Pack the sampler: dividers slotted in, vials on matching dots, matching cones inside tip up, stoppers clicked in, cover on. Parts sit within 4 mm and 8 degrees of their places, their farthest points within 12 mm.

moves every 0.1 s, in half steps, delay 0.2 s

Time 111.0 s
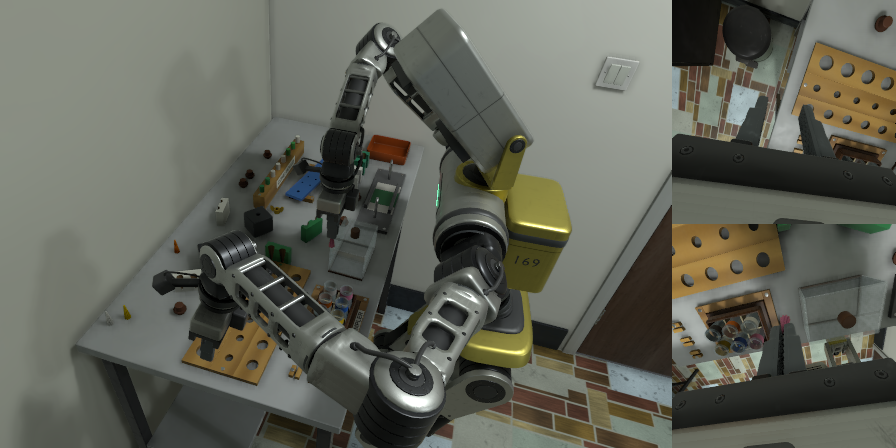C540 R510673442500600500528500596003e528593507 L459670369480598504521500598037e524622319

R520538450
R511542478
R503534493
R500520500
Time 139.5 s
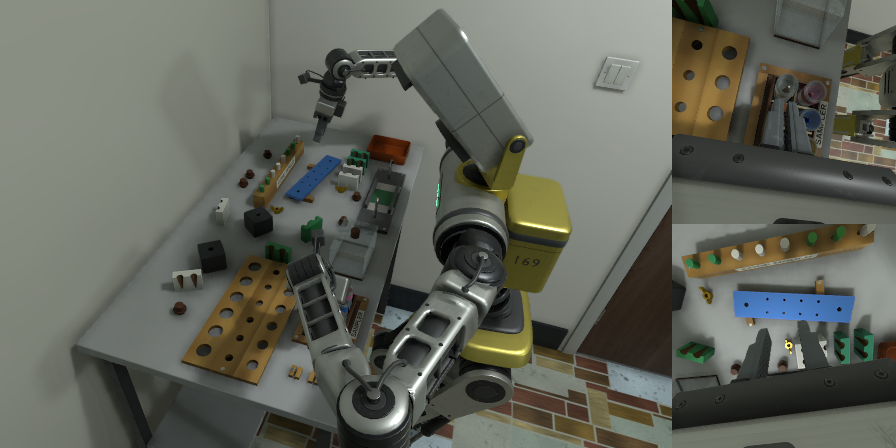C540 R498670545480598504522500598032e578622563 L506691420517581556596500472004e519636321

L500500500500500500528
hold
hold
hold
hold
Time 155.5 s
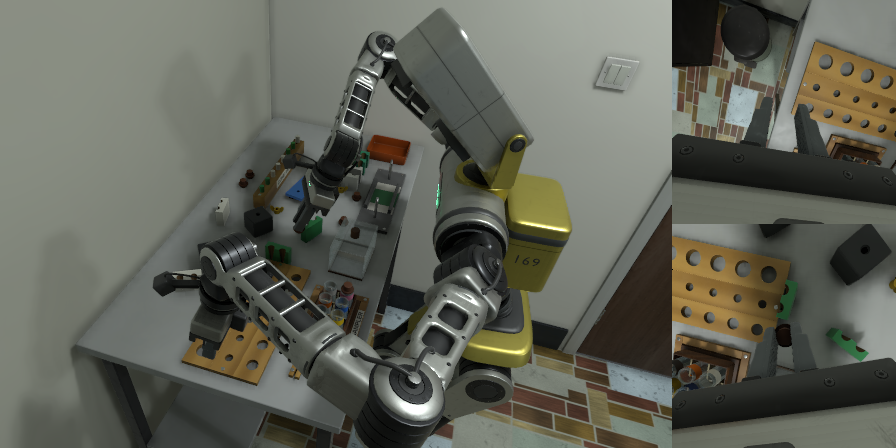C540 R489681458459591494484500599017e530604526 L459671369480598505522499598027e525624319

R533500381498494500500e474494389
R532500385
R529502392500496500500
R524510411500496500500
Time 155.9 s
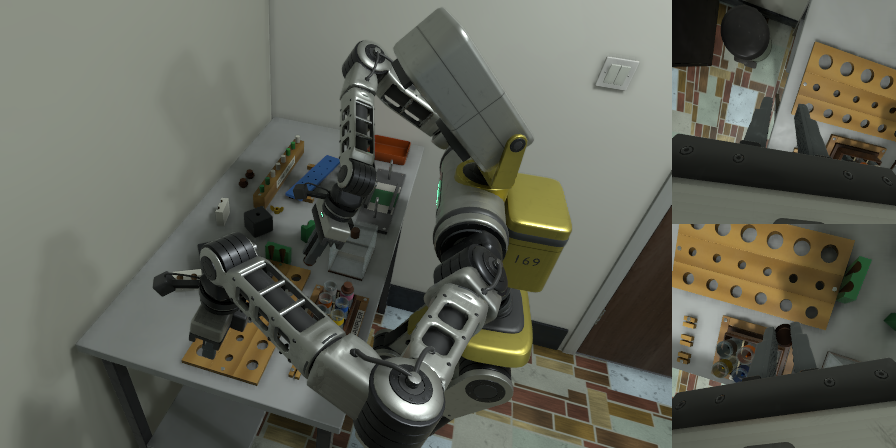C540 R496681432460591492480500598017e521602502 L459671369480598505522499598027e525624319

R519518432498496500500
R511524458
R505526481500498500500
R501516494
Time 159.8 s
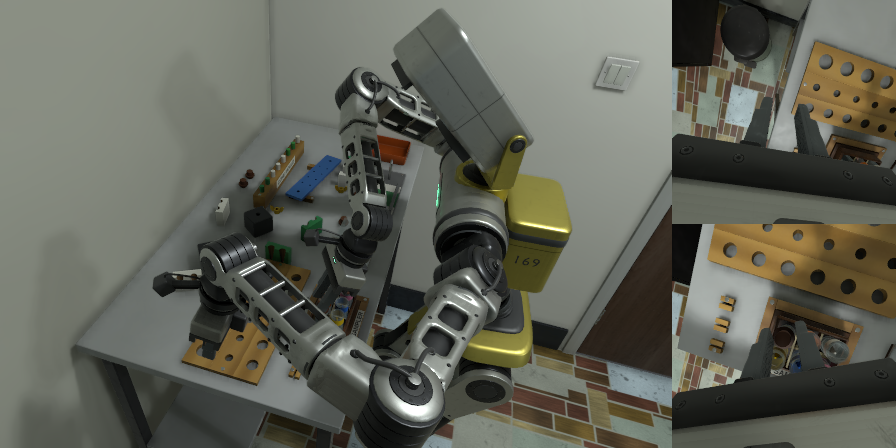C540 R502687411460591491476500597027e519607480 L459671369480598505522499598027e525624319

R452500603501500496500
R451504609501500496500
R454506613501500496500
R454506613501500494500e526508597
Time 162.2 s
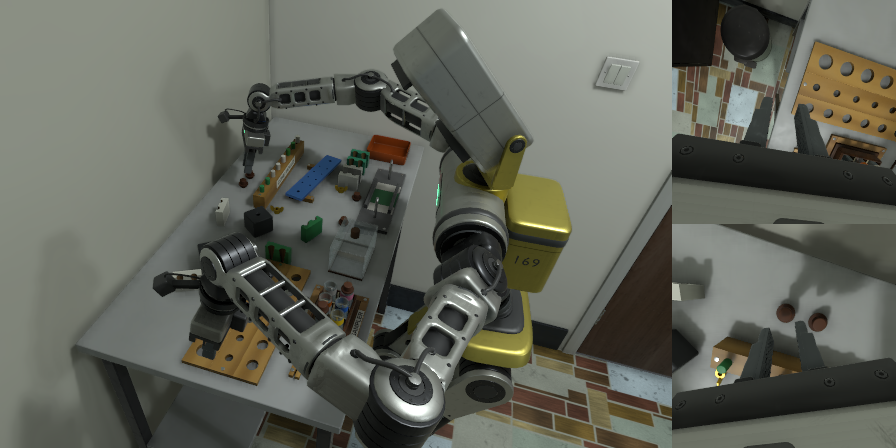C540 R447696538480598494476501597027e530631540 L459671369480598505522499598027e525625319

hold
R488512498
R477526494
R481534493
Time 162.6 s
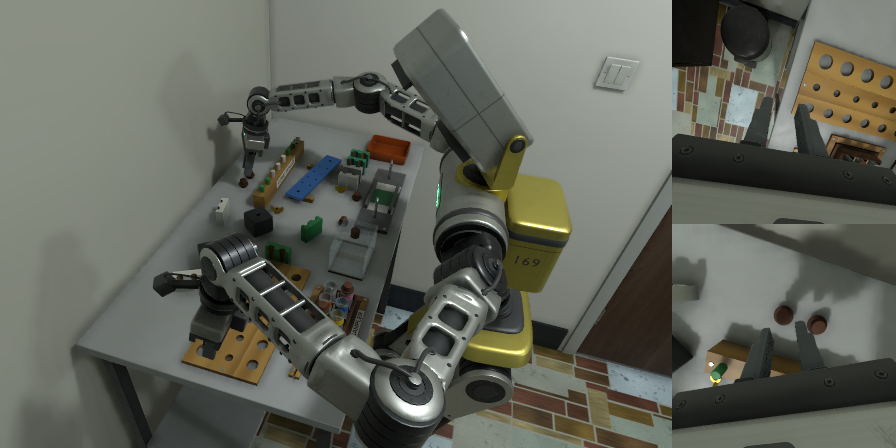C540 R447698538480598495476500597027e529632539 L460671369480598505522499598027e525625319

R491534497
R498528500
R498520500
R500512500
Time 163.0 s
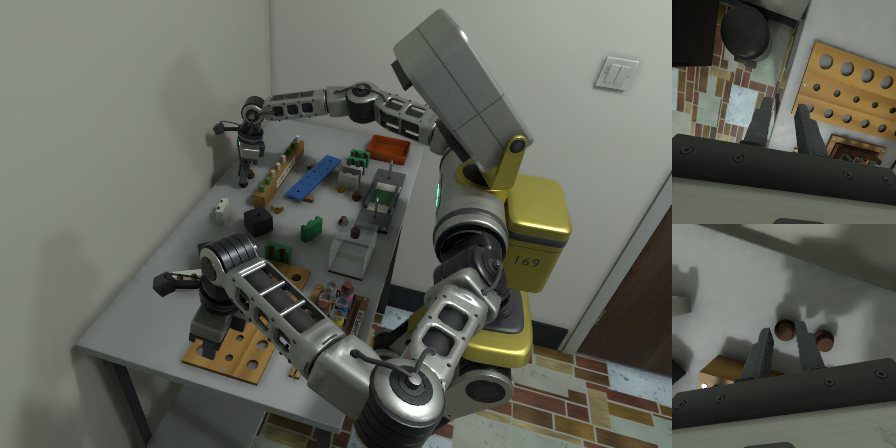C540 R444705537480598495476500597027e525637534 L460671369480598505522499598027e525625319

R500504500
hold
hold
R500500500500500500473
hold
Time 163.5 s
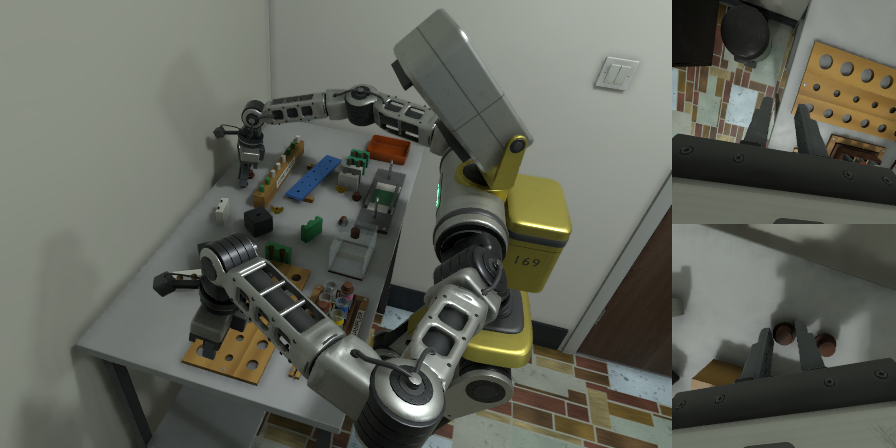C540 R443707537480598495476500597027e525639534 L460671369480598505522499598027e525625319

hold
hold
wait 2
R502474498
R503446493
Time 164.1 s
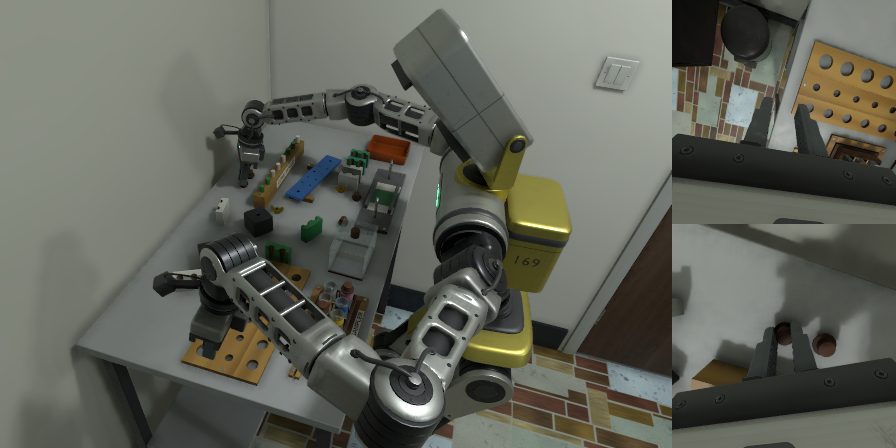C540 R443707537480598495476500597017e525639534 L459671369480598505522499598027e525625319

R511426482
R520422464
R535426440e532436525
R548440419
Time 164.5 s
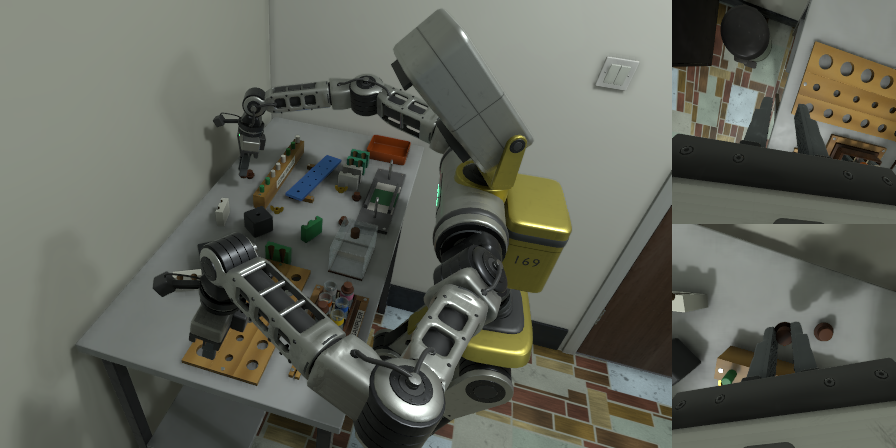C540 R445695534479598495476500597017e527633536 L459671369480598505522499598027e525625319

R555458406
R558474399
R560486397
R562494395
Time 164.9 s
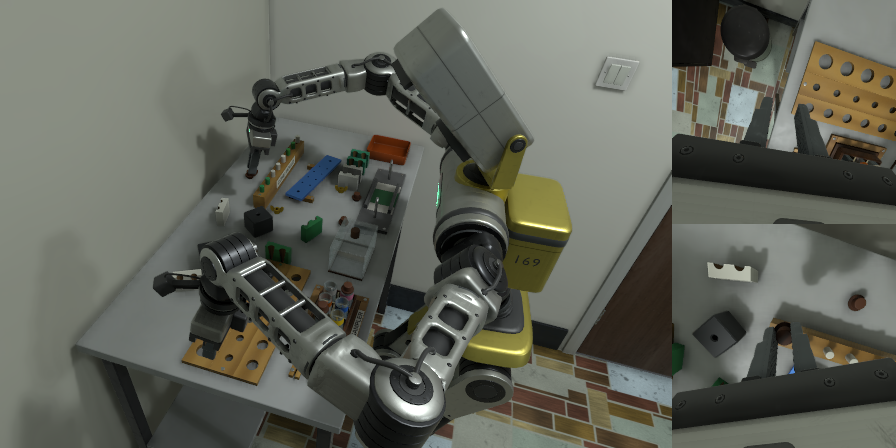C540 R455683516479598496477499597017e534621541 L460671369480598505522499598027e525624319

R562500395
R560500395e492472479
R560500395e487468470
R562500395
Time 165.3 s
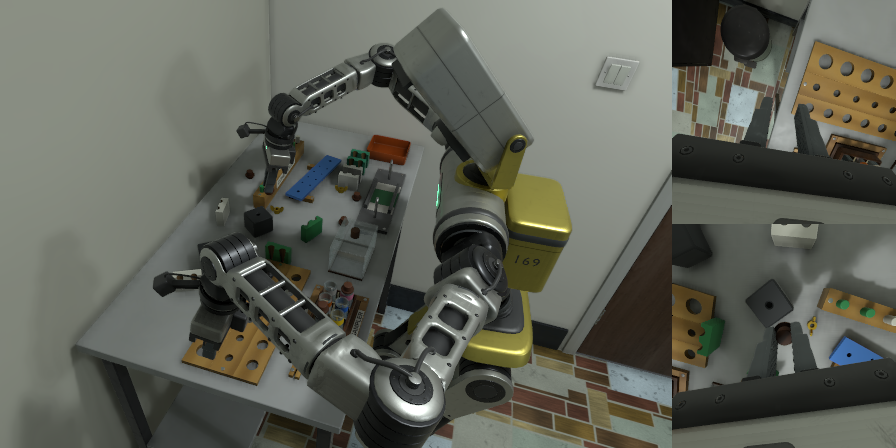C540 R469682494479598496477499597017e536615541 L460671369480598505522499598027e525624319

R562500395
R560500395
R560502397
R560500397
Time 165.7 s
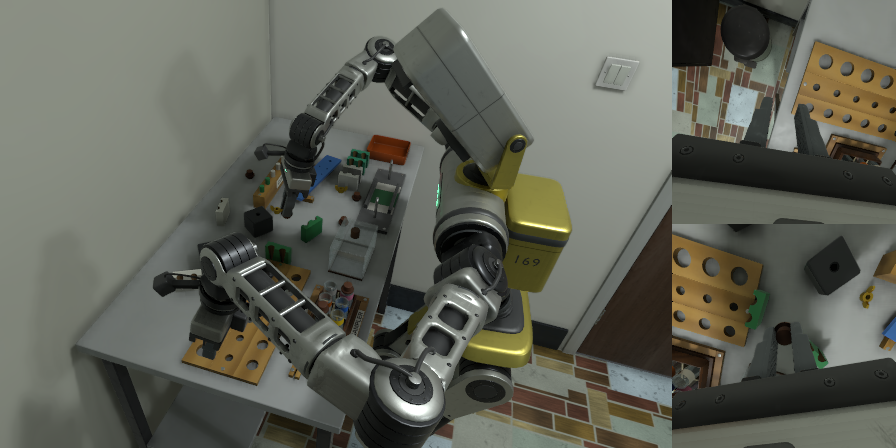C540 R482682471479598495476500597017e532608533 L460671369480598505522499598027e525624319

R560500395
R560500395
R557500401e480480414
R552502410e486482417
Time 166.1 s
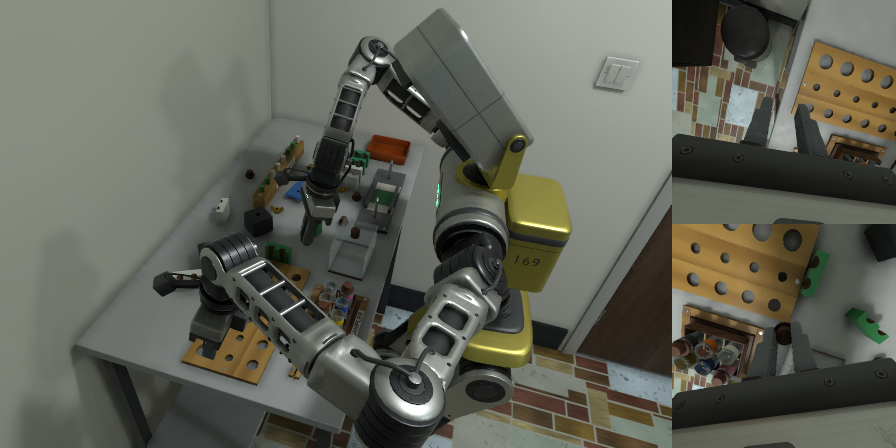C540 R495682448479598496476500597017e526604518 L459671369480598505522499598027e525624319

R543510426
R533518442
R521524466
R510526484
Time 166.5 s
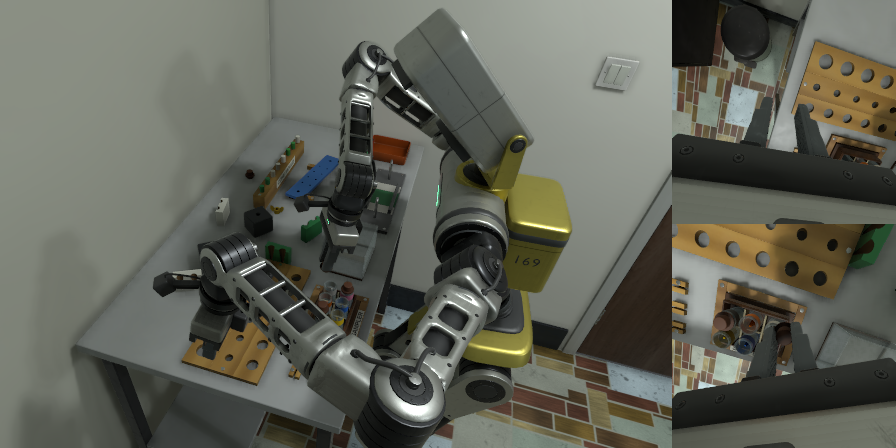C540 R506683430480598495477500597017e522601500 L460671369480598505522499598027e525624319

R503518495
hold
hold
hold
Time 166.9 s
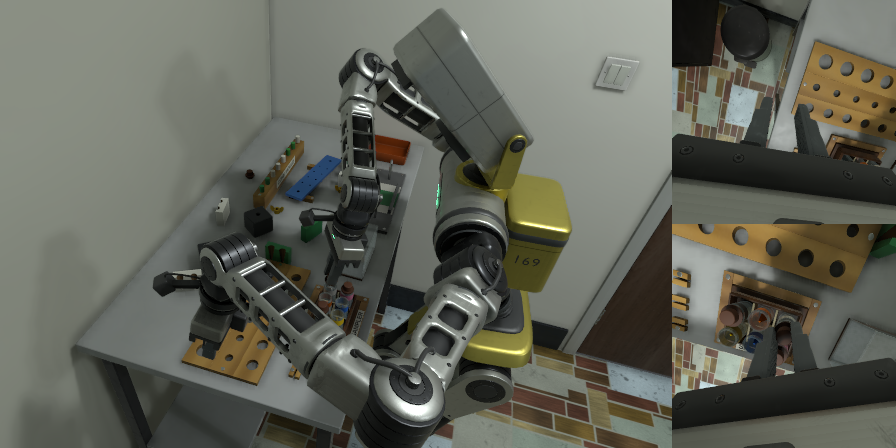C540 R508688427480598495477500597017e520603494 L459671369480598505522499598027e525624319

R498506502
R498514502
R500518500
R500518500
R500520500
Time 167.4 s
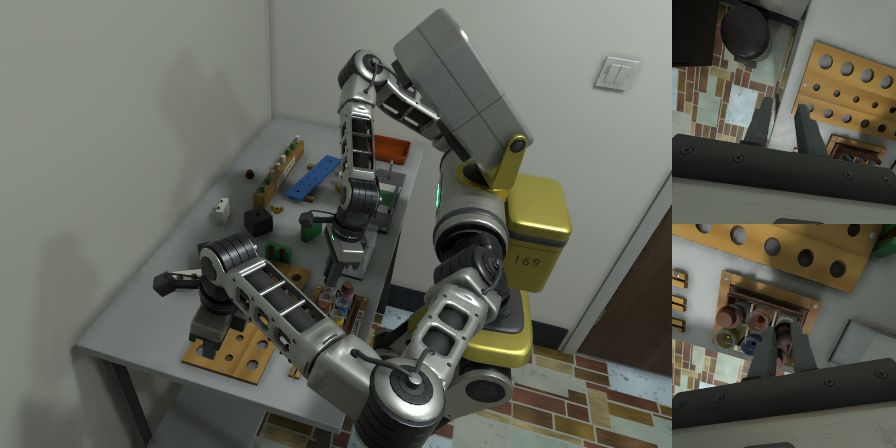C540 R508689427480598495476500597017e520603494 L459671369480598505522499598027e525624319

R500522500
R502528502
R500534502
R500538502
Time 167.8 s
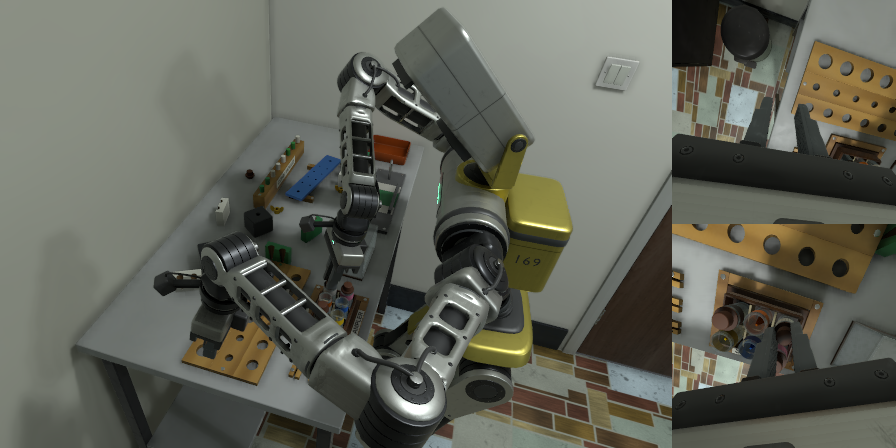C540 R508691427479598495477500597017e519604493 L460670369480598505522499598027e525624319

R500540502
hold
hold
R500518502
R498498500500500498500
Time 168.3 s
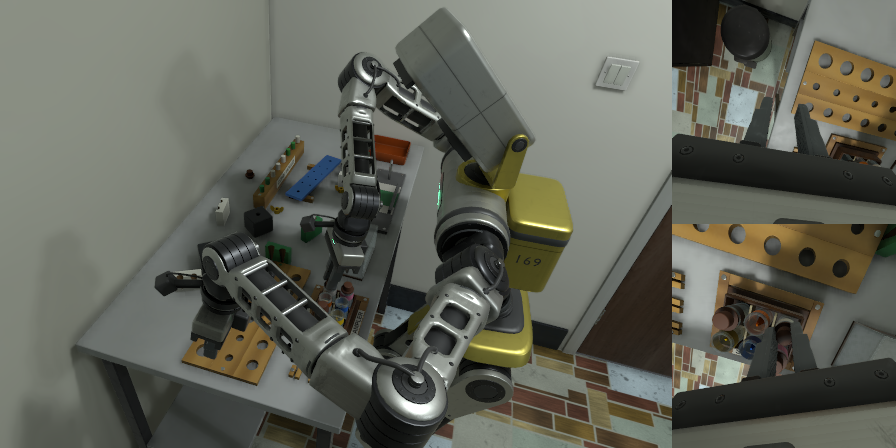C540 R508691427478597495477500597017e519604493 L460671369479598505522499598027e525624319

R498492500
R498492498500498500500
R500498498
R500506500502500498500
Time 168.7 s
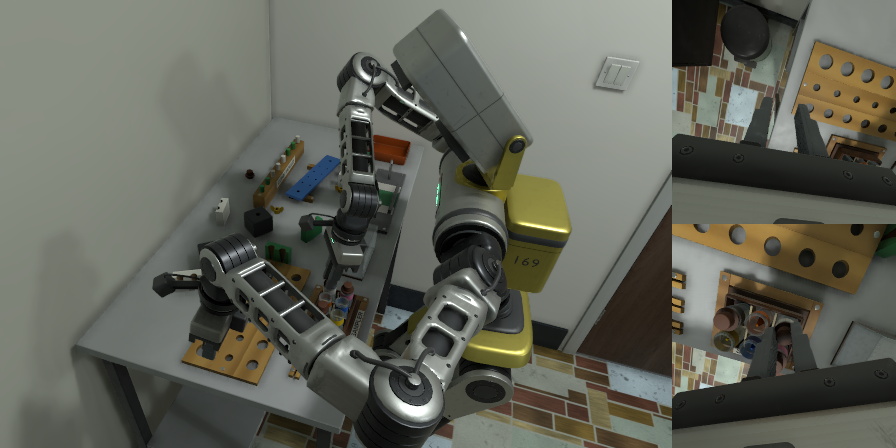C540 R507691427479598494476500597017e519604494 L459671369480598505522499598027e525625319

hold
hold
hold
R500500498500500500510
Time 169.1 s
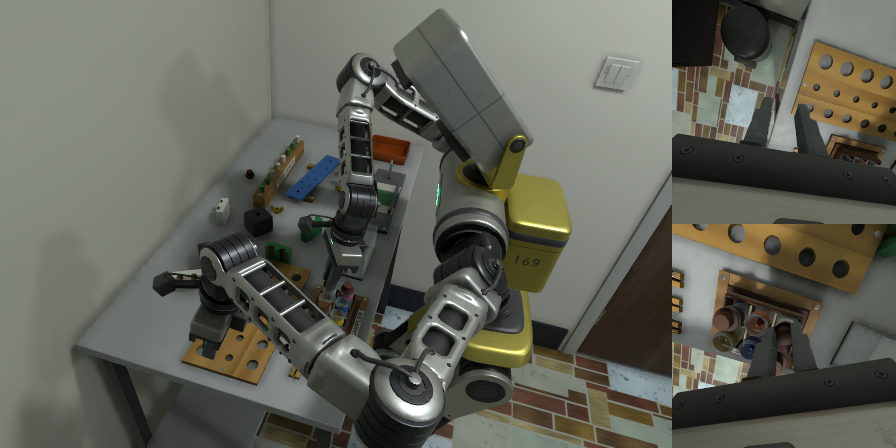C540 R507691427480598495476500597017e519605494 L459671369480598505522499598027e525624319

hold
R500500500
hold
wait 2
R500500500500500500488
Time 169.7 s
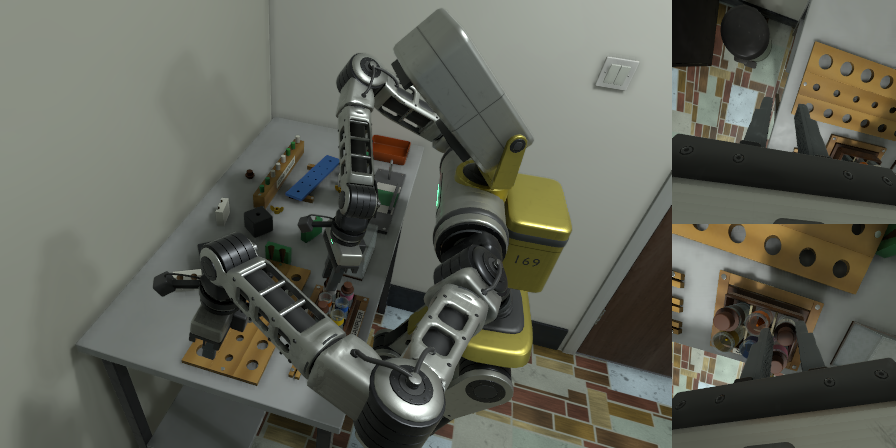C540 R507691426480598495476500597027e519605494 L459671369480598505522499598027e525624319

hold
hold
R500500500500500500495
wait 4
R500498500
R498498500
R498498498
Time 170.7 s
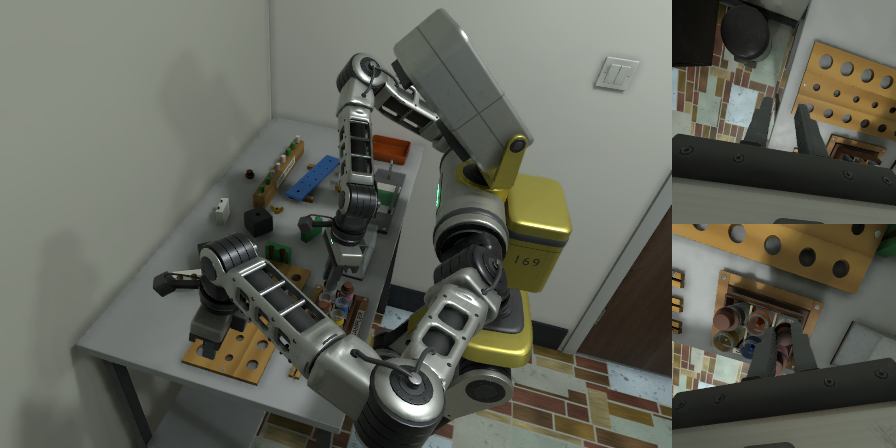C540 R507691427480598495476500597018e519605494 L459671369480598505522499598027e525624319

hold
hold
R500502500
hold
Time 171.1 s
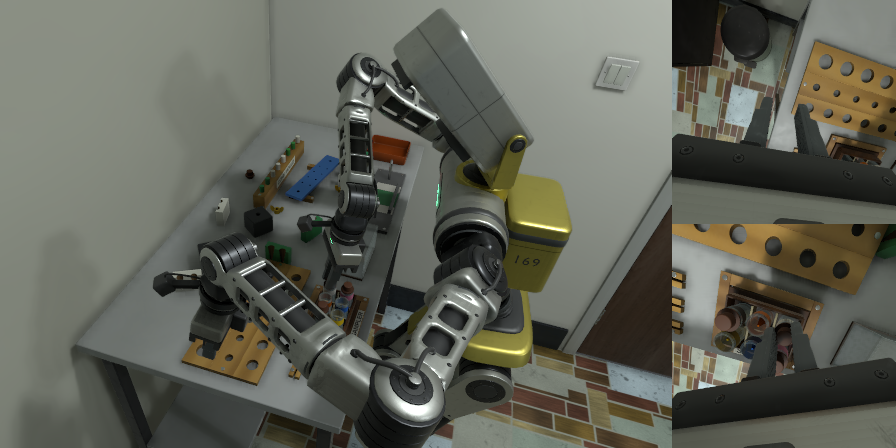C540 R507691426480598495476500597018e519605494 L459671369480598505522499598027e525624319

hold
hold
R500500500500500502510
R500500500500500502509
R500500500500500500500
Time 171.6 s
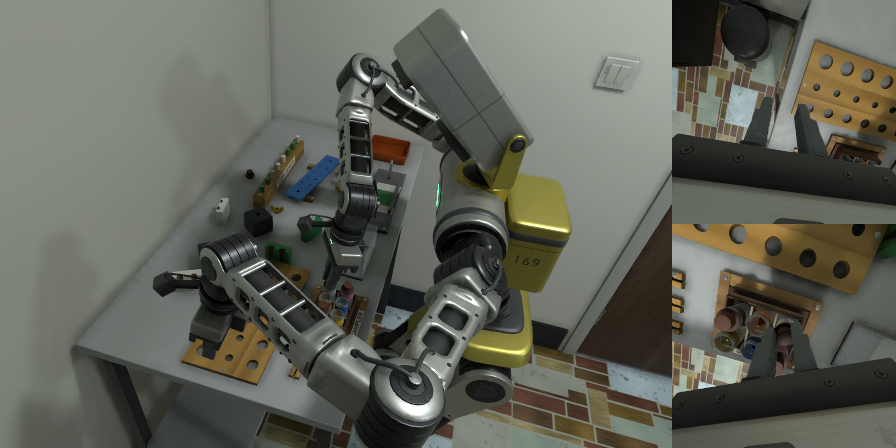C540 R507691426480598495476500597018e519605493 L459671369480598505522499598027e525624319

hold
hold
hold
R495476509
R489456522500502500500
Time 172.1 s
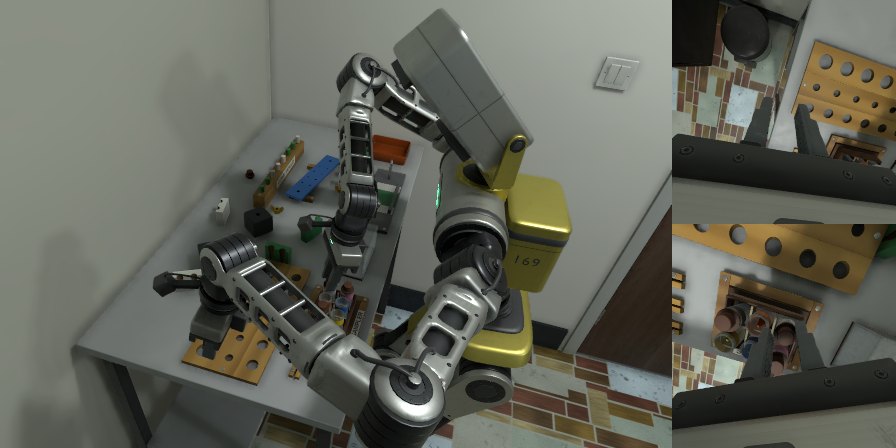C540 R507691426480598495476500597027e519605493 L459671369480598505522499598027e525624319

R476464553500504500500
R463486581500504500500
R454500601500506500500e521502590
R451504607500506500500e527506591
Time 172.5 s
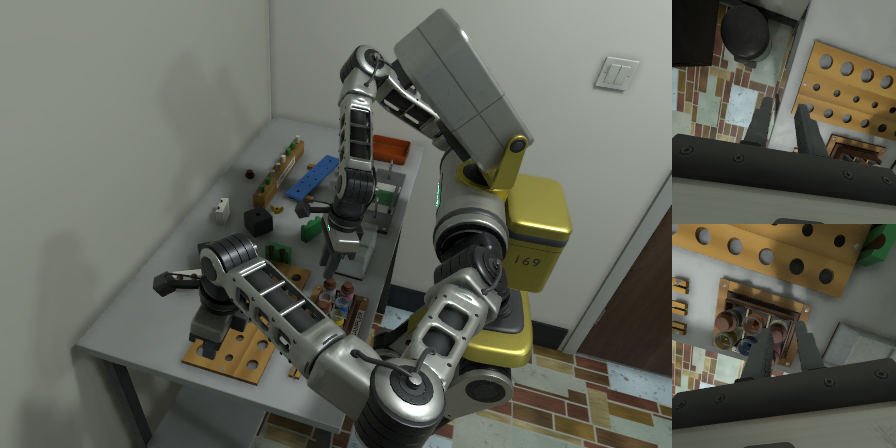C540 R505685432479598495477500597027e521602500 L460671369480598505522499598027e525624319

R449504608500506500500
R449504608500508500500
R449504608500508500500
R451504607502506500500
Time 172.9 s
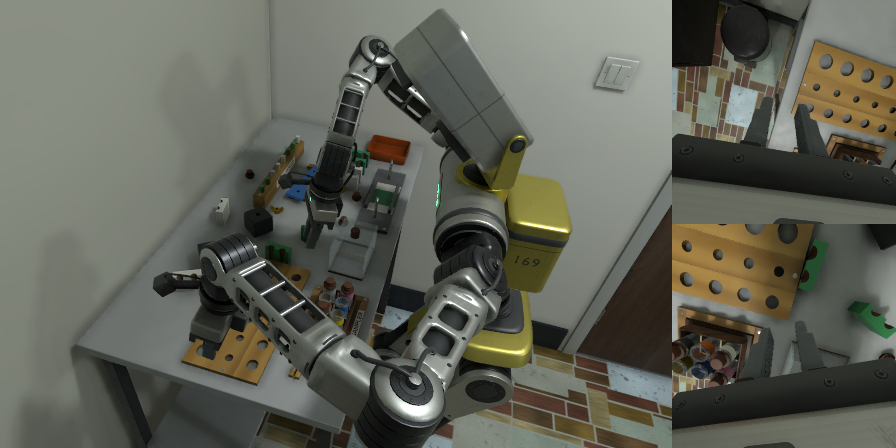C540 R494685454479598496482500598027e527604520 L460671369480598505522499598027e525625319

R451506607502506500500
R451504607500506500500e532518549
R451504609500506500500
R451504607502506502500
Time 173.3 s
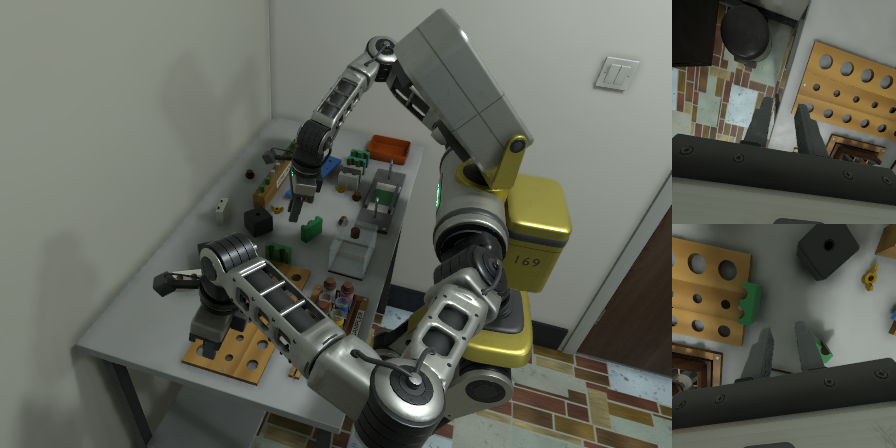C540 R483686478479598497487500599027e534609536 L459671369480598505522499598027e525625319

R449506608502508502500
R449504608500508500500
R451504607500506500500
R451504607500506500500
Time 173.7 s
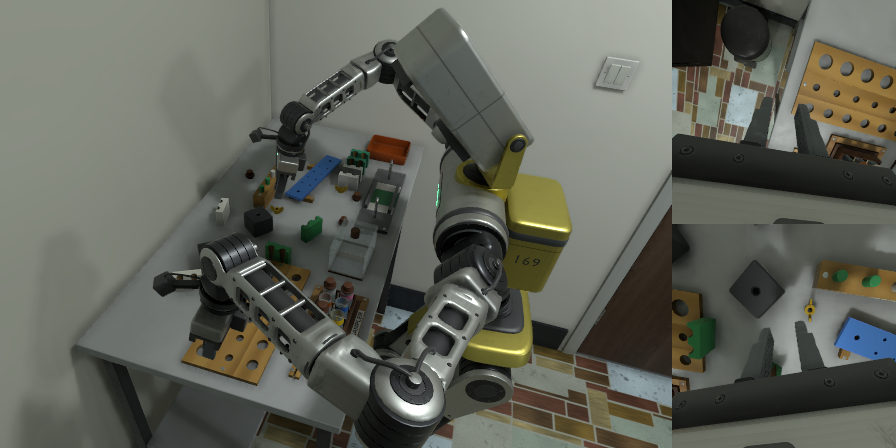C540 R472687502479598498492500600027e540614544 L459671369480598505522499598027e525624319

R449504608500506500500
R448504606502506502500
R454510601502506502500
R458514592500506502500
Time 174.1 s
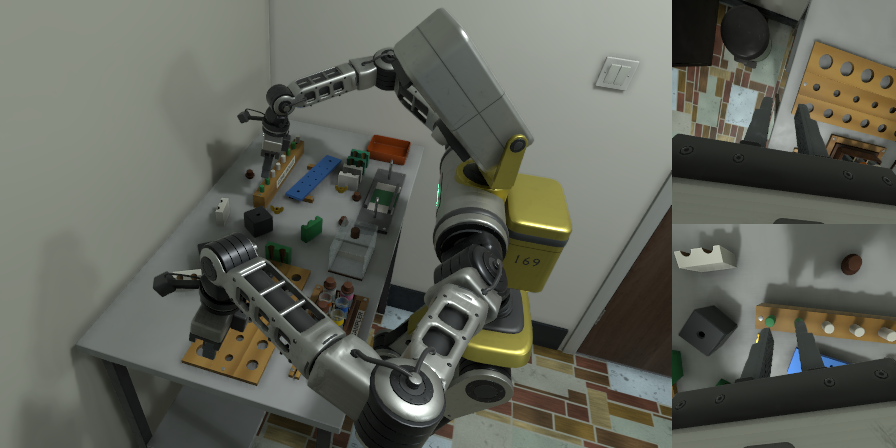C540 R461688526480598498496501600027e540620547 L460671369480598505522499598027e525624319

R465524571500504500500
R474534551502504500500
R484534529
R492528513500502502500
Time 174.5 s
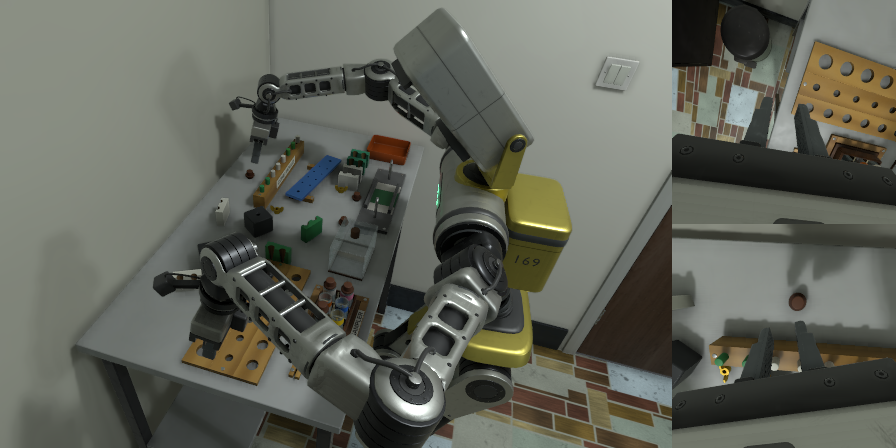C540 R452691545480598499500501600027e535627544 L460671369480598505522499598027e525624319

R497516505
hold
hold
hold
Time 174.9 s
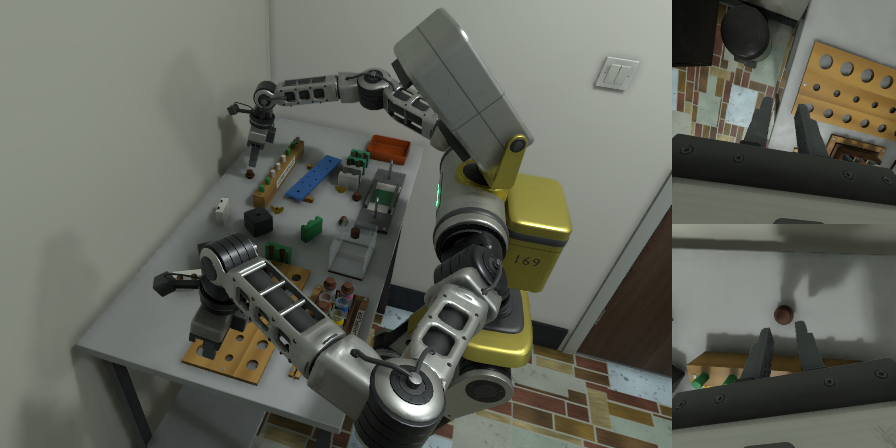C540 R450697549479598500502501600027e532631542 L459671369480598505522499598027e525624319

R488514500
R478528500
R482536499502500500500
R490534500
R496528501
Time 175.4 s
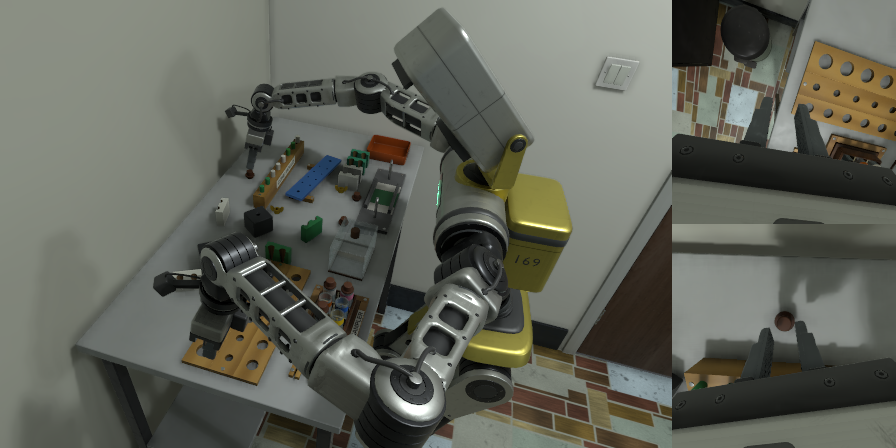C540 R448700549479598500502500600027e530634539 L460671369480598505522499598027e525624319

R498522500
hold
hold
hold
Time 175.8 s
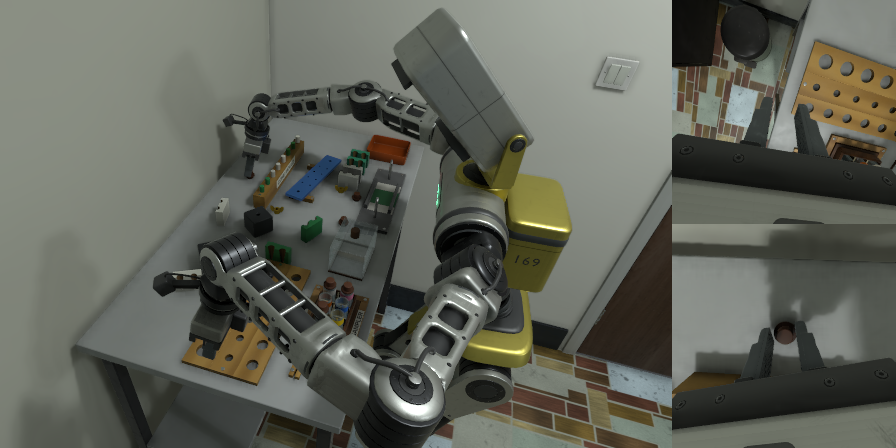C540 R446706549479598501502500600027e527638537 L459671369480598505522499598027e525624319

R500500500500500500473
hold
hold
hold
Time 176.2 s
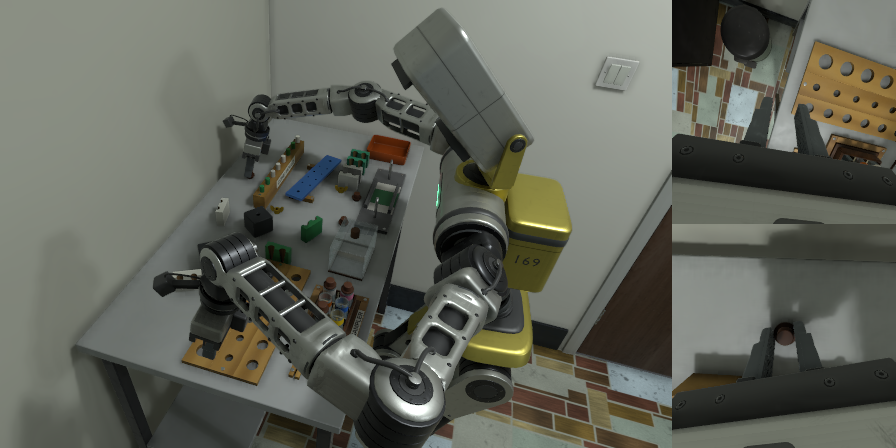C540 R446707549479598501502499600018e527638537 L459671369480598505522499598027e525624319

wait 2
R502474498
R503444495
R509422482500498500500e516444514
R516416463500496500500
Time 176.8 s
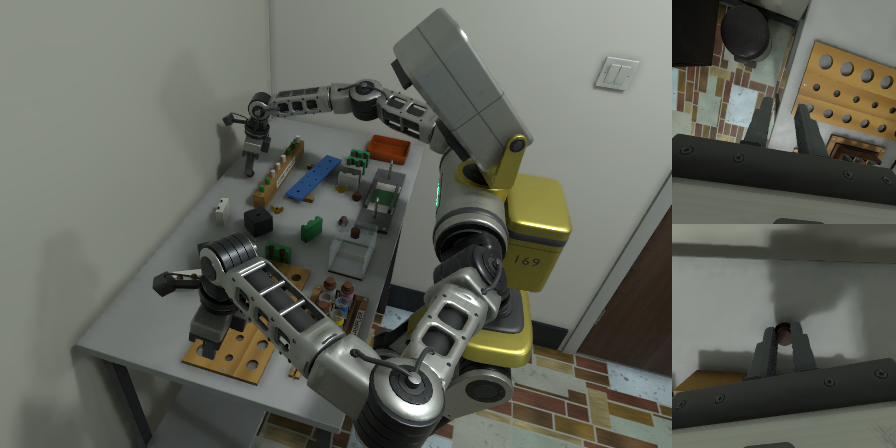C540 R446703549479598501502499600017e528637538 L459671369480598505522499598027e525624319

R528418439500494498500
R539428417498494498500
R545448401500494500500
R549464393500494500500
